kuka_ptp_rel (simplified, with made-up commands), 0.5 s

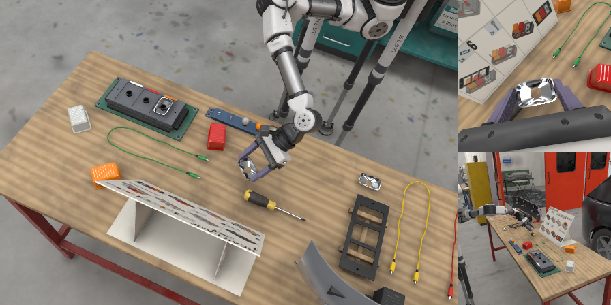R joints 72 106 -106 109 -126 74 102, 777 -293 109, 41 -57 -71, -81 -59 1, 69. Torso joints 672. Base. Camera 1342 -319 1106, -52 -3 -86, -20 98 8

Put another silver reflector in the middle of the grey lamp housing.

PTP_REL {A1 10.16, A2 1.67, A3 0.21, A4 -0.51, A5 1.85, A6 1.03, A7 0.85}
GRIP(66.0)
